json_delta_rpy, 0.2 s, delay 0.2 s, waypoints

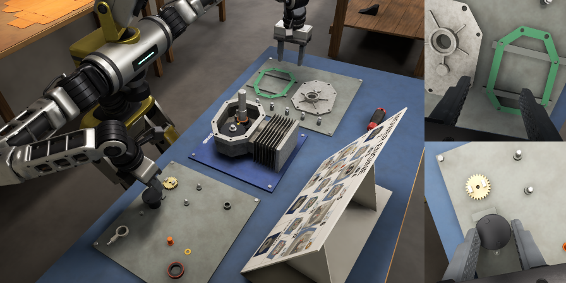R 318 -295 914, 5 28 -96, 99 -16 0, 39. L 447 331 955, -1 0 -100, -100 5 1, 60. Base. Camera 770 -687 1577, -40 61 -68, 87 49 -7

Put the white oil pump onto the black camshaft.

{"right": {"position": {"x": -23.8, "y": -92.5, "z": -33.9}, "rotation": {"roll": -2.1, "pitch": 0.5, "yaw": -0.5}}, "left": {"position": {"x": -0.2, "y": 0.1, "z": 0.2}, "rotation": {"roll": 0.1, "pitch": 0.0, "yaw": 0.0}}, "base": {"forward": -0.7, "left": 0.0, "turn_left": 0.0}}
